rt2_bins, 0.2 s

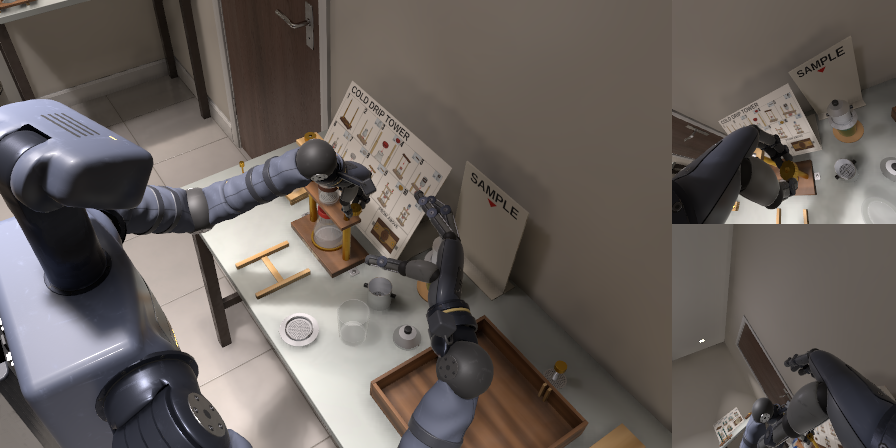R 469 -98 570, -24 97 -5, 87 24 43, 96, tips 15 -12 123, 21 106 124, 4 106 125, -13 107 122, -28 104 102. L 581 192 309, 0 0 -100, -92 -39 0, 20, tips 16 -28 124, 24 -63 125, 6 -62 125, -10 -42 56, -22 -41 51. Base. Camera 70 -591 1251, 35 59 -73, 86 -51 0

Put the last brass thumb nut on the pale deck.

0 128 128 128 128 128 128 0 128 128 128 128 128 128 128 128 128 128 128 128 128 128 128 141 163 146 129 126 145 240 128 128 128 128 128 128 128 128 128 128 128 128 128 128 128 128 128 128
